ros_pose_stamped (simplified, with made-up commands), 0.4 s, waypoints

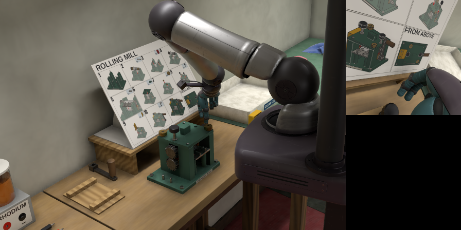R 472 -351 105, -1 0 -100, 58 -81 0, 41, tips 15 19 124, 24 74 125, 6 75 125, -10 41 66, -21 39 60. Camera -195 950 798, 48 -77 -42, -86 -50 -6
pose: {position: {x: 0.4724, y: -0.3514, z: 0.1052}, orientation: {x: -0.952, y: -0.307, z: 0.002, w: 0.001}}
gripper: {position: 0.0408}
thumb: {thumb_x: 0.0153, thumb_y: 0.0189, thumb_z: 0.1241}
index: {index_x: 0.0238, index_y: 0.0742, index_z: 0.1250}
middle: {middle_x: 0.0061, middle_y: 0.0753, middle_z: 0.1254}
ring: {ring_x: -0.0097, ring_y: 0.0405, ring_z: 0.0664}
little: {little_x: -0.0209, little_y: 0.0387, little_z: 0.0597}

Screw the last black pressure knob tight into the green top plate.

pose: {position: {x: 0.4727, y: -0.3511, z: 0.0693}, orientation: {x: -0.952, y: -0.306, z: 0.002, w: 0.001}}
thumb: {thumb_x: 0.0154, thumb_y: 0.0189, thumb_z: 0.1241}
index: {index_x: 0.0245, index_y: 0.0741, index_z: 0.1255}
ring: {ring_x: -0.0097, ring_y: 0.0406, ring_z: 0.0658}
little: {little_x: -0.0207, little_y: 0.0392, little_z: 0.0595}
